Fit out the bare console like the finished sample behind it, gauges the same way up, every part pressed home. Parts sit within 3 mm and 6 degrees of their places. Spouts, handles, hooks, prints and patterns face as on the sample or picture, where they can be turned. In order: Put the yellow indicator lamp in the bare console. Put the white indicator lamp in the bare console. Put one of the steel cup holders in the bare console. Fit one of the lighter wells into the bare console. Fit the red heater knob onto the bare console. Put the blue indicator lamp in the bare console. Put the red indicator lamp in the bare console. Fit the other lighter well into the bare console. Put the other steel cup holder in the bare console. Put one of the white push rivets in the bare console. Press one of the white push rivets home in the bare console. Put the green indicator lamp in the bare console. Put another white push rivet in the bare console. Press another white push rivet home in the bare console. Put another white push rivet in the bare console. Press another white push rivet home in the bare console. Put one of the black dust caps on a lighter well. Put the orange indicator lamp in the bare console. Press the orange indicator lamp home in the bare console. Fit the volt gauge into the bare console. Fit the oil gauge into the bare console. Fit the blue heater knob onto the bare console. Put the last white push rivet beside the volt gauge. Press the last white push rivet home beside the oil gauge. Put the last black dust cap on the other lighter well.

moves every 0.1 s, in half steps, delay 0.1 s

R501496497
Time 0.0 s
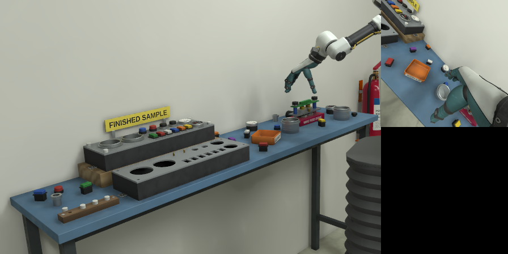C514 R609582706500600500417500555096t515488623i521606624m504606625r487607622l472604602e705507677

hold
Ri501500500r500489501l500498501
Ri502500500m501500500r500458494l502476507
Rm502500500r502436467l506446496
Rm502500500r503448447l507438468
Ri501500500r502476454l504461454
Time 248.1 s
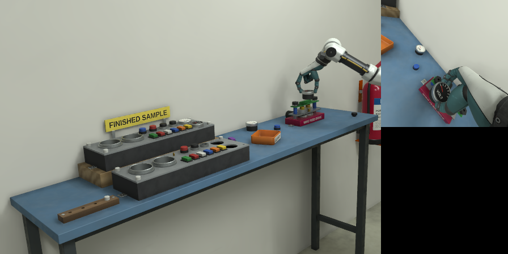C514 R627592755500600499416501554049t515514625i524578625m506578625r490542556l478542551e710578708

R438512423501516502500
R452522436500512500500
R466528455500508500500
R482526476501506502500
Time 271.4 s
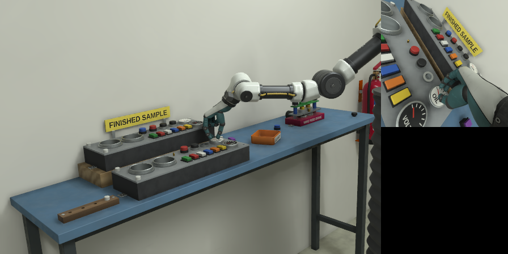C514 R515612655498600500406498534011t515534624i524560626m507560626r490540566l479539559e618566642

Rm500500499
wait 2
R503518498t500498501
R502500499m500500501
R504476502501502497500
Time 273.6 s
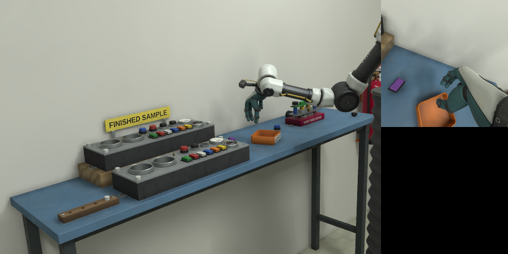C514 R563611712499600500474500597035t515521625i524571625m507571626r490540566l479539559e648584678

R565508575500538500500
R566510576500538500500
R568510575502538499500
R567512574502538499500
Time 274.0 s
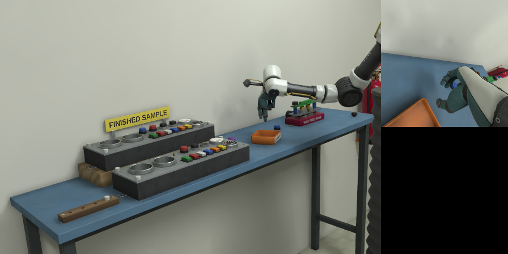C514 R577614729500600500502500600035t515521625i524571625m507571626r490540566l479539559e656581692

R564516573500536500500
R555520562500532500500
R543524548500524500500
R528524529500516500500
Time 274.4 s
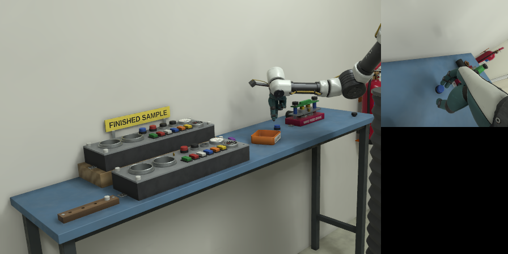C514 R590619744500600500528500596035t515521625i524571625m507571626r490540566l479539559e663576702

R512516511502508499500
R506510501
hold
hold
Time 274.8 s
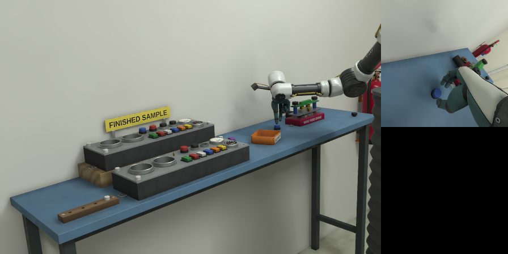C514 R592622747500600500533500594035t515521625i524571625m507571626r490540566l479539559e663576702

hold
R499504498
R497512499
R499518498
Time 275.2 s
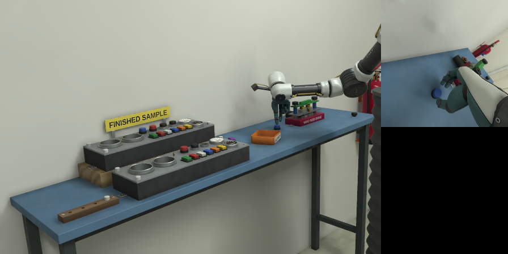C514 R592624747500600500533500594035t515521625i524571625m507571626r490540566l479539559e662577701

R499522498
R501518497
R501510497
hold
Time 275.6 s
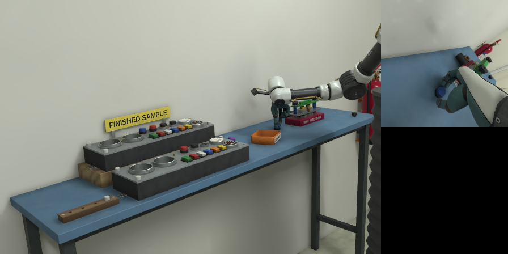C514 R592628747500600500533500594035t515521625i524571625m507571626r490540566l479539559e662578699

R501498497
Rt500508500i500494500m500494500
Rt500504500i500497500m500498500
R501498497t501511498i499495499m500495499r500500499l500500499
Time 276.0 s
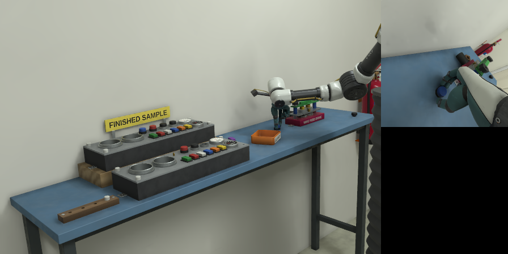C514 R592629747500600500533500594027t515526625i524568626m507568626r490540566l479539559e662578699

Rt500506500i500494500m500494500r500500501l501500500
Ri500495500m500495500
Rt500497500i500501500m500498500r500500501l500500501
Rt501508497i499498498m499498498r500500499l500500499
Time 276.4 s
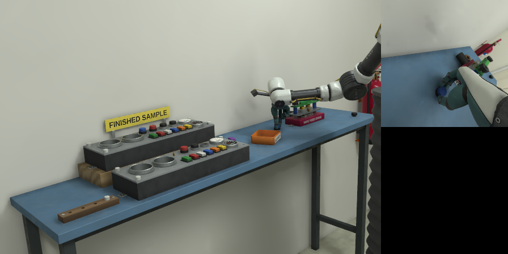C514 R592629747500600500533500594021t515528625i524565626m507565626r490540566l479539559e662578699

R502498499t502516494i499494498m499495497r500500497l500500497
Rt502519494i499492498m499494497
Rt501513496i499493498r500500497
Rt501512497m500494498r500500497l501501498
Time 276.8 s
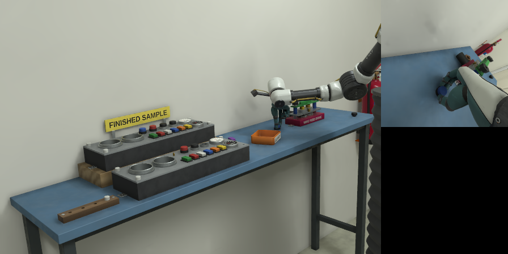C514 R592629747500600500533500594018t515532623i524565625m506565625r490540563l479539557e662578699

Ri499492498l501501498
Rr500500497l500501498
R501494497t501514496m500494498r500500497l500500498
R500482496500498500500t501515496i499492498m500493498l500500498
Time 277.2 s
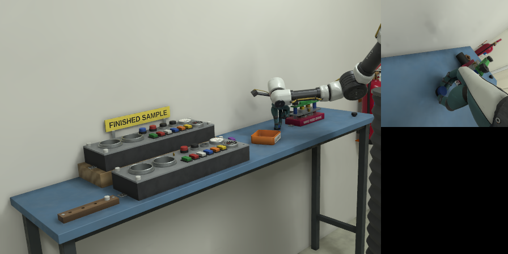C514 R592629747500600500533500594019t515531624i524565625m506564625r490540560l479540554e662578699

R495466489500496500500t501516495m500492497r500501497l500500498
R484448465500486500500i498491497l500501498
R474438441500476500500t502516495
R466440425500468500500r499501499l500501499
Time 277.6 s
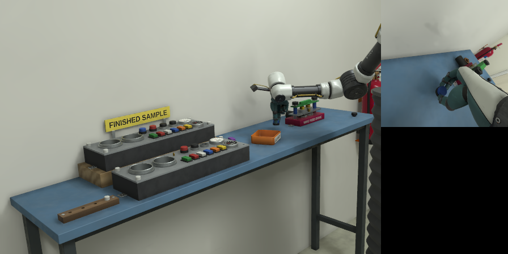C514 R589619740500600500523500597018t515531624i524565625m506565625r491541557l479541552e662578699

R460444416500464500500t502518494i499490497m500490496r499501499
R459448410500462500500t502519494i499489497
R459452415500464500500r500501499
R465460427499470498500
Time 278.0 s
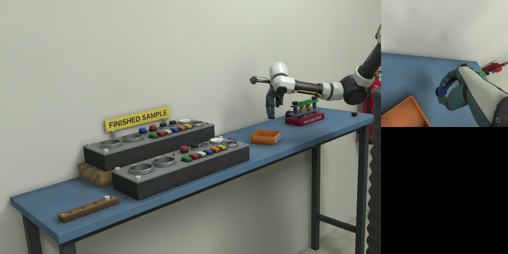C514 R580608722500600501495499600018t515531624i524565625m506565625r490542556l478542551e658583690

R473466439497474499500
R483476459498482501500
R491484475501490502500
R496492486500496500500
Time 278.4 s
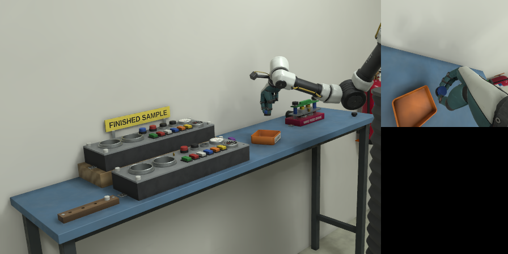C514 R575603712500600500481500598018t515531624i524564625m506565625r490543556l478542551e655585683

hold
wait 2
R502496499
hold
B501501500
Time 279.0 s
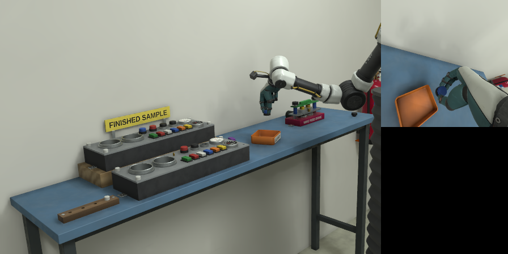C514 R575603712500600500481500598018t515531624i524564625m506565625r490543556l478542551e654585683

B505504500
Rt503519493 B510507500
B515511500
B520515500
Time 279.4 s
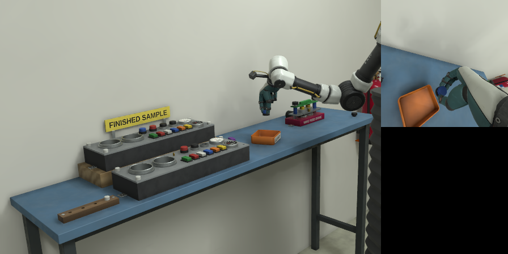C514 R572603709500600500481500598018t515532624i524565625m506565625r490543556l478542551e651586679

B525520500
B529523499
B533525499
B537528500
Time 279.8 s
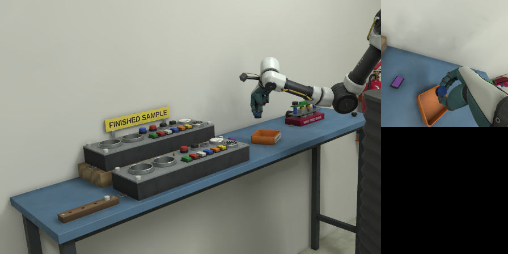C514 R560603697500600500481500598018t515532624i524565625m506565625r490543556l478542551e639586668

B540530500
B543533499
B546535499
B547536500
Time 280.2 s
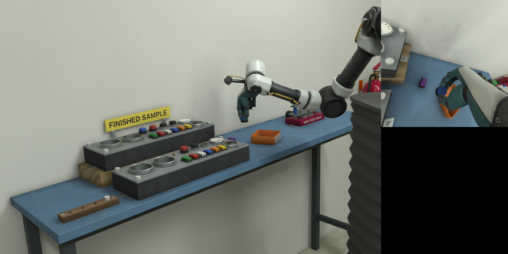C514 R543603682500600500481500598018t515532624i524565625m506565625r490543556l478542551e622585652

B549537500
B550538500
B551539499
B550538499
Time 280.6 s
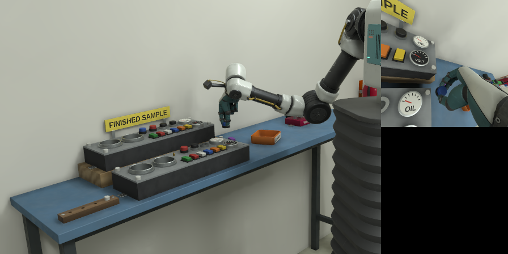C514 R523603663500600500481500598018t515532624i524565625m506565625r490543556l478542551e602585634

B550538499
B548537500
B546535500
B544533500
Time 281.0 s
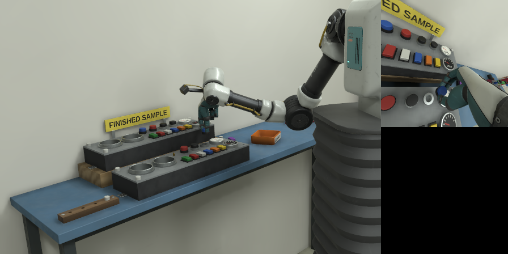C514 R503603644500600500481500598018t515532624i524565625m506565625r490543556l478542551e582585615

B542532499
B538529499
B535526500
B531523500
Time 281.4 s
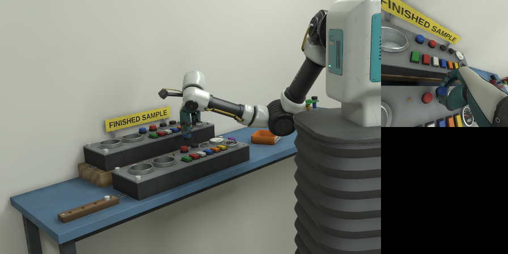C514 R487603630500600500482500598018t515532624i524565625m506565625r490543556l478542551e566585601

B526520500
Rt504519494i497489497 B522517500
B517513500
B512509499
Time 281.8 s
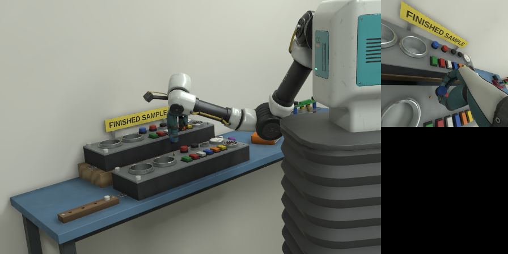C514 R478603621500600500482500598018t516532624i523565625m506564625r490543556l478542551e557585593

B507506499
hold
hold
Rt501519493
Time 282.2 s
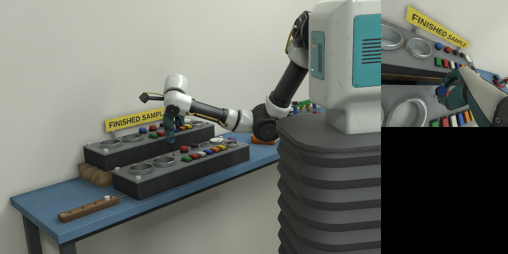C514 R477603620500600500482500598018t517532624i523565625m506564625r490543556l478542551e556585591

hold
hold
hold
hold
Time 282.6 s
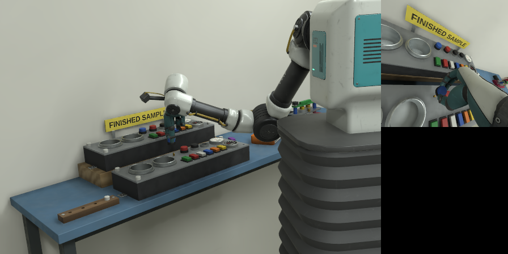C514 R476603620500600500482500598018t516532624i523565625m506564625r490543556l478542551e555585591

hold
Rt501518494
hold
R502500496
R506514494
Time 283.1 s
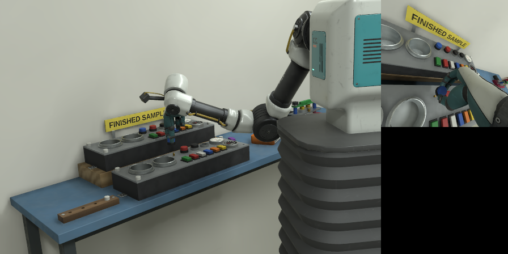C514 R477603620500600500482500598018t516532624i523565625m506564625r490543556l478542551e555586590

R509526492
R507526493
R504518495
R503508498
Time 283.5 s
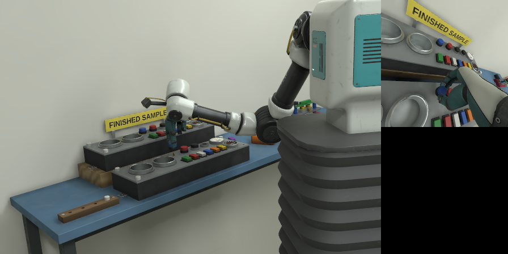C514 R478608619500600500482500598018t516532624i523565625m506564625r490543556l478542551e558587589

hold
R501496497
hold
R501498497t500518494m500490495
R502500499
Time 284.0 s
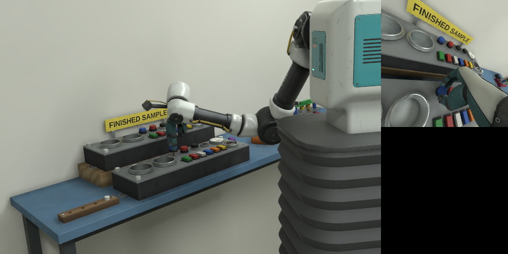C514 R478609619500600500482500598018t516532624i523565625m506564625r490543556l478542551e559587589

R502504499
R502506499
R502508499
R502508499
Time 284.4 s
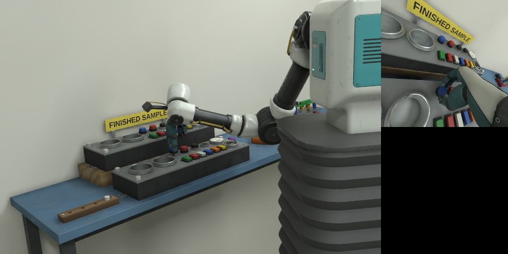C514 R478611619500600500482500598018t514531624i523565625m506565625r490543556l478542551e559588589

R501508497
hold
hold
Rt502517495i499490497m500490496
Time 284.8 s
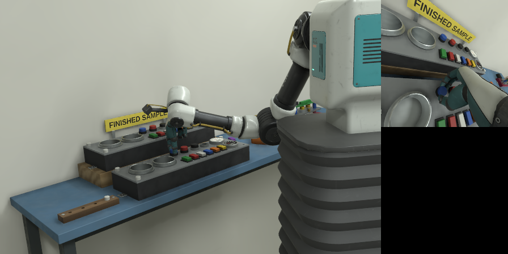C514 R478613619500600500482500598018t514531624i523565625m506565625r490543556l478542551e559588588

Rt501508498i500496499m500495498
Rt500499500i500501500m500501500
Rt500498500i499503500m500503500
Rt500496500i499505500m500505500
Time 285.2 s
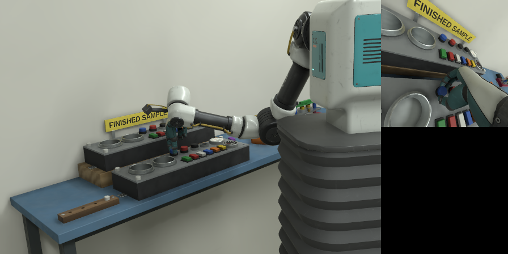C514 R478612619500600500482500598021t514530624i524566625m506566625r490543556l478542551e559588588

Rt500496500
Rt500496500m500502500r500500501
R502498499i501500500r500498503l500498504
Rt501498500r500498506l500499503
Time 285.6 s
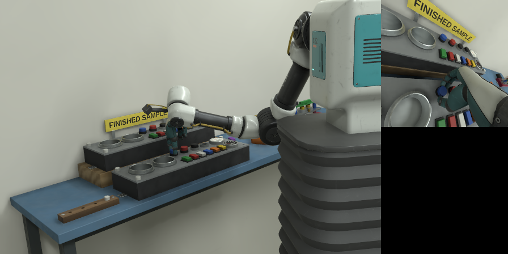C514 R478613619500600500482500598029t514526624i523570625m507570625r490542557l478542551e560588588

R502486499r500499504l501498506
R501470497
R503468486r500500502l501499504
R503476472l500500502
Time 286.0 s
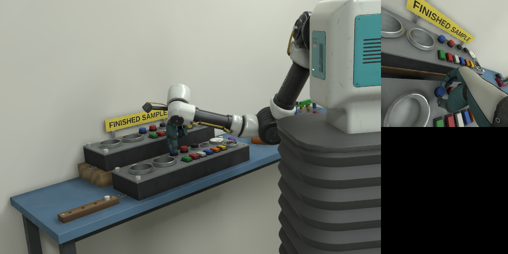C514 R478609619500600500482500598030t515525624i524569625m507570625r490541561l479539557e559588589

R504490469r500500502l500500502
R504506476r500500502
R504516488r500500502
R504520495r500500502
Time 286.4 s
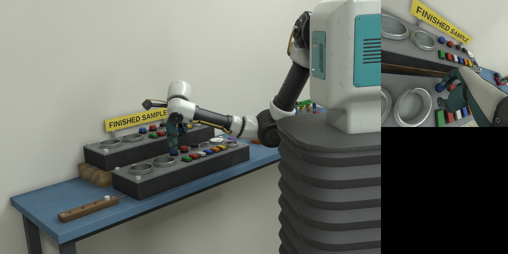C514 R479609614500600500482500598030t515524624i524569625m507570625r490541564l479539559e559589584

R502524496i500501500
R504530495
R504532495m500502501
R504530495
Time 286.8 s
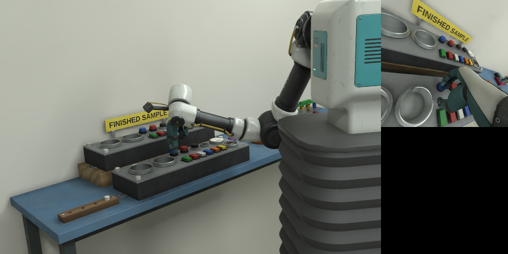C514 R479610614498600502482498598028t515524624i524568624m506568624r490541566l479539560e559590584

Ri500503502m500503502
Ri500504502m500504502
hold
R504532495i500505502m500505503
R504534495i500505502m500505503
R504536495i500506502m500506503
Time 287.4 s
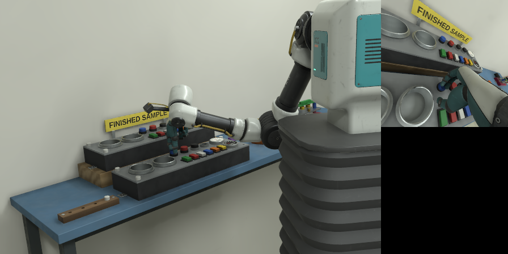C514 R478610614498600503482497598028t515524624i523567624m506568624r490541566l479539560e559590583

R504538495m500506503
Ri501507502
Rm500507503
Ri501508503m501507504
Rm501508504
R505540497
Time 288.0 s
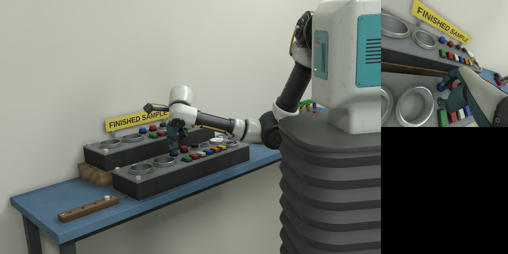C514 R478610614497600503482496598029t515524624i523568625m506568625r490541566l479539560e559590583

R505540497i501509502
Rm501508503
R503538498
R503534498i501509501
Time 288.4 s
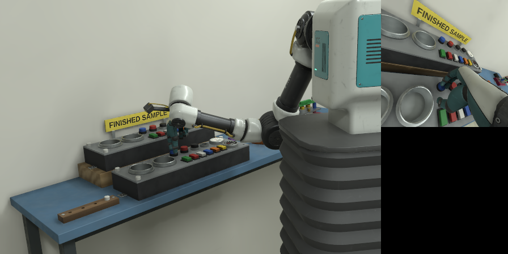C514 R479610614497600504482496598030t515524624i524569626m506570625r490541566l479539560e559590583

R503528498
R502522499m500507503
R501516502i501508501
R501510502
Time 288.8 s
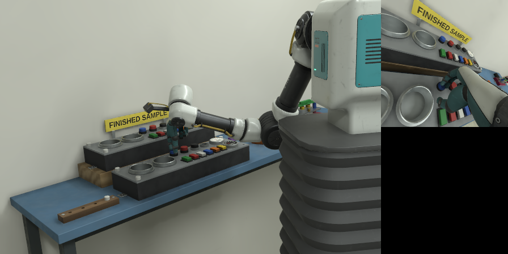C514 R479609613499600502482498598031t515524624i524570626m506570625r490541566l479539560e559590584

R501504502
R501500502
R500494500i501504500m500507502
R502484499i500501500
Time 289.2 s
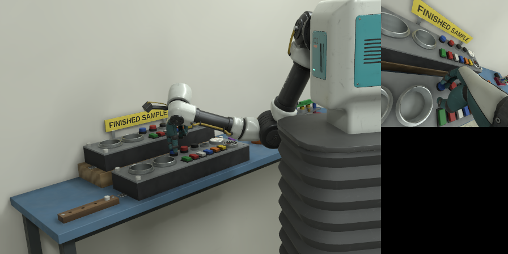C514 R479609614500600500482500598034t515524624i525577627m506571627r490541566l479539560e558589584

R502490499i499495499m500504500
R501504497i499493499m500496498
R501516494m500494498
R503518493m500494498
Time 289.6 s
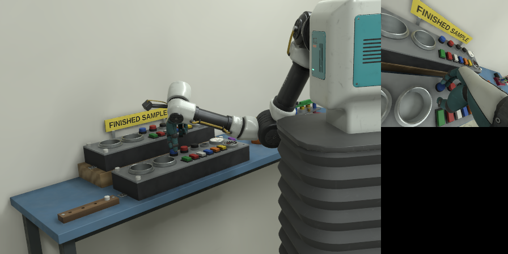C514 R479609614500600500482500598034t515524624i524572626m506575626r490541566l479539560e559589584

R503524493m500495499
R505530492m500494499
R503530491496498498500m500494500
R503530491m500493500
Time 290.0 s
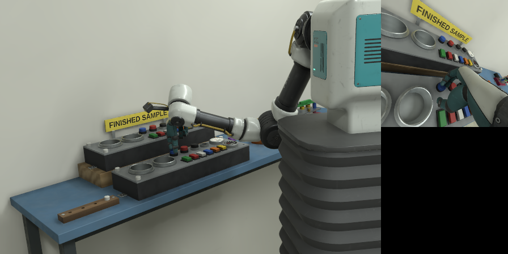C514 R479610614498600503482497598033t515524624i524570625m507574625r490541566l479539560e560590584

Rm500492500
hold
Rm499491500
R503532491
R503536491m499491500
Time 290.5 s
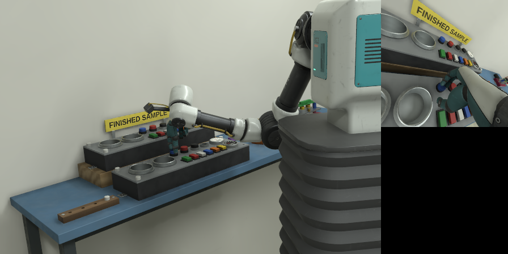C514 R479610615498600504481496598031t515524624i524569625m506573625r490541566l479539560e560590584

R504538488i500502501m500491500
Rm500491500
hold
R504538488i500503501m500490500
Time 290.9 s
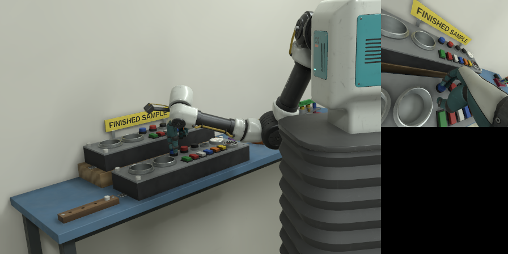C514 R479610615497600504481495598031t515524624i523568625m506572625r490541566l479539560e560590583

hold
Rm500489500
Ri500504501
R504526488i500504502m500489501
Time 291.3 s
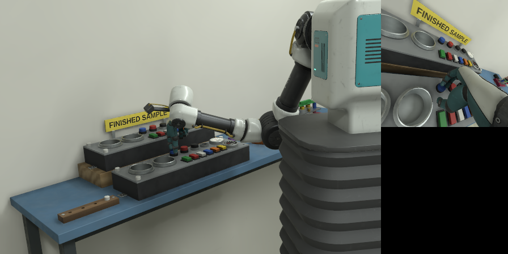C514 R479610615498600505481495598030t515524624i523568625m506571625r490541566l479539560e560590583

R502512489
R498488489i500504501
R496466486t500501501i500496500m499488499
R478454469496494500500t500503500i500492499m500499499
